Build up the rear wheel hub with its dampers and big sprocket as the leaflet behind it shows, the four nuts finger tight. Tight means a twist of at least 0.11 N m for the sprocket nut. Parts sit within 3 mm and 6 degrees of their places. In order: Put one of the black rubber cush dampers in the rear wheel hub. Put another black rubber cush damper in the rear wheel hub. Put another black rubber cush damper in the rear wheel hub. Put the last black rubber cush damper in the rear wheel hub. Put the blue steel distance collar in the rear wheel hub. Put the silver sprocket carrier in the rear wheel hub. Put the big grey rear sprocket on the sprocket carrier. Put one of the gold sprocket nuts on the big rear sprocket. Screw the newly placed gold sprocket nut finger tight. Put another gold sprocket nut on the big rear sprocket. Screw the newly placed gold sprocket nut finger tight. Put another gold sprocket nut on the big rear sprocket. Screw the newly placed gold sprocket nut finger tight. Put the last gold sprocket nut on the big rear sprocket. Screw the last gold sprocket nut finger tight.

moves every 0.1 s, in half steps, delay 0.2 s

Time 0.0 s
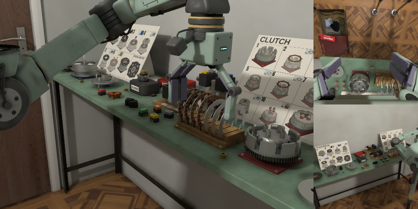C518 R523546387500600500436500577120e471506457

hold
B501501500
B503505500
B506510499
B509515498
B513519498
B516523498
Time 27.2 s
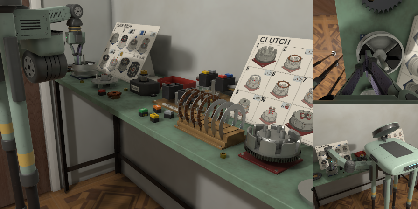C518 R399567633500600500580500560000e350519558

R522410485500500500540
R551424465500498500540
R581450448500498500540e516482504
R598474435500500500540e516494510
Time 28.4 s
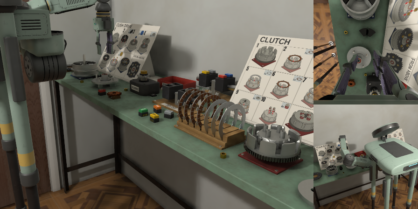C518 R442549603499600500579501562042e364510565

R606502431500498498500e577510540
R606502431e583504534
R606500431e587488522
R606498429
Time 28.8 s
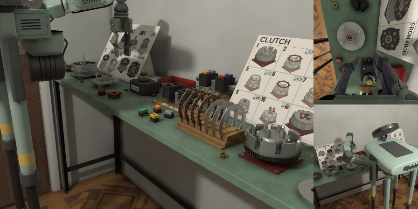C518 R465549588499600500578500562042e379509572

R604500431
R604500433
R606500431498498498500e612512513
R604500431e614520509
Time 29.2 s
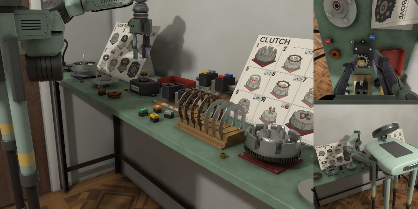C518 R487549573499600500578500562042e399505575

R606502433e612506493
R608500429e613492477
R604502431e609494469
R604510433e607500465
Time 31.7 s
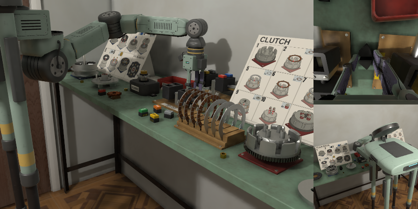C518 R538580537500600500577500564042e454518569

hold
hold
hold
hold
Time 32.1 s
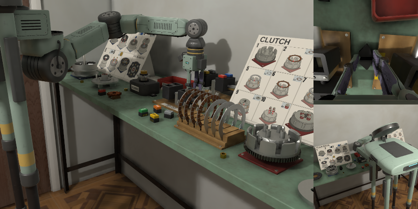C518 R538580537500600500577500564036e454518569

hold
hold
hold
hold
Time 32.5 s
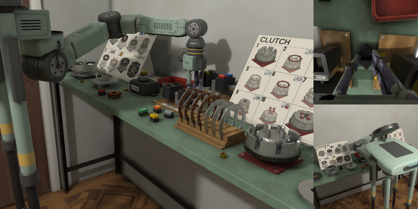C518 R538580537500600500577500564032e454518569

hold
R500476500
R500448500
R500416500
R496400504500502500500
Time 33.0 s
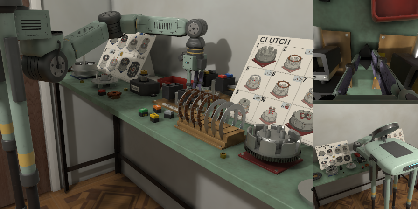C518 R538578537500600500576500564031e454518569

R480394515500508500500
R455406531500516500500e458468507
R426436554500526500500
R404466569500536502500
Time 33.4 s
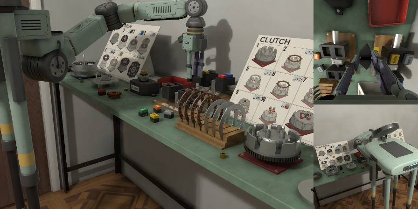C518 R537559538500600500578500563031e451509566

R396490577500538502500
R392498579500540502500
R392502579500540502500e393530535
R392502577500540502500
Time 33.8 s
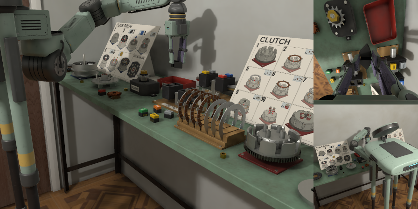C518 R519549552501600500590499543031e433507573

R392504579500540502500
R392502579500540502500
R392502579500540502500e394510495
R390502579500540502500e396506487
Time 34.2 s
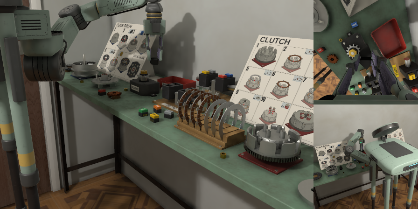C518 R493549571501600500599499512031e404515580

R394502577500538502500e403498477
R394502577500538502500e409502473
R394500577500540502500e415494468
R394500577500540500500e423500468
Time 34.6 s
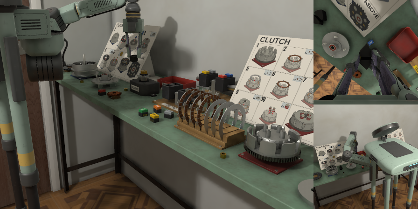C518 R473549585501600500599499486031e387516578

R394500577502538500500e433502468
R392502577502540502500e439498466
R396500575500540502500e453500473
R396498577500540500500e459492471
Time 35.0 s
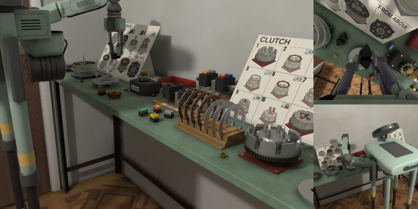C518 R450549603501600500591499459031e370516571

R394500577502540500500e465496475
R396500575502538502500e474506483
R410506566502534502500
R431514552500526502500
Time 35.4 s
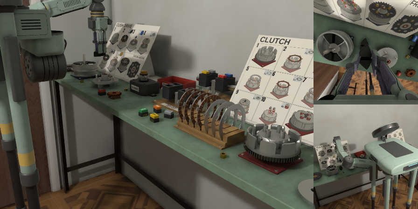C518 R425549621501600500573499432031e359516565

R459522531502516500500e490504496
R484528514502508500500e490490490
R496520502e494490492
R500510500
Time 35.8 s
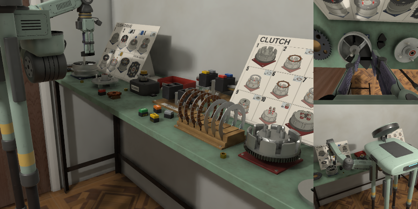C518 R413553631501600500561499421031e357517564

hold
hold
hold
R502518500
R502536500500502500500
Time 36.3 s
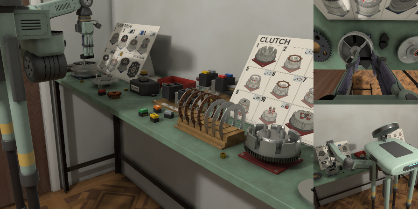C518 R413555631500600500561500420031e357517563

R500542498
R500534500
R500528500
R500524500
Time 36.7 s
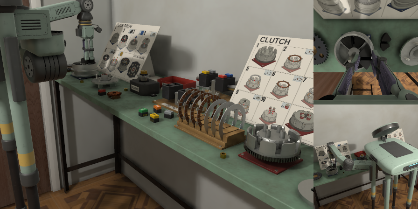C518 R413561631500600500560500420031e356520563

R500514500
hold
hold
R502504500498500502510
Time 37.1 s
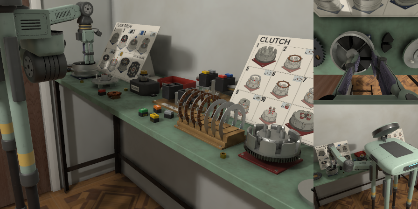C518 R413565631500600500560500420031e355522563

R502496498500500502508
R502488498500500500500
R500478500
R498478504
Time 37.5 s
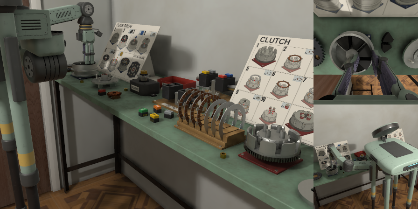C518 R413565630500600500560500420038e355521564

R498488502
hold
hold
R498498500500500500461
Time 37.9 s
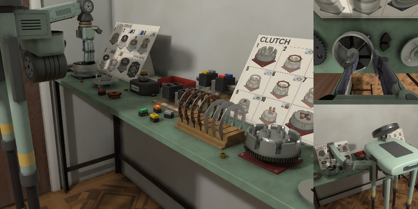C518 R413561630500600500560500420039e356520563

hold
hold
hold
hold
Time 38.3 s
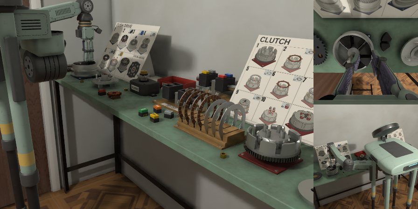C518 R413561630500600500560500420025e355520563

hold
hold
hold
R500504500
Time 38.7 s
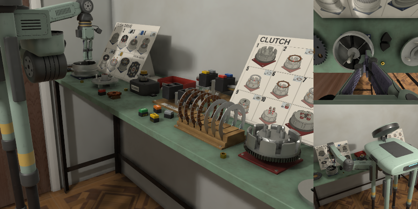C518 R413561630500600500560500420000e355520563

R500518502
R500532502
R500540500
R500542500
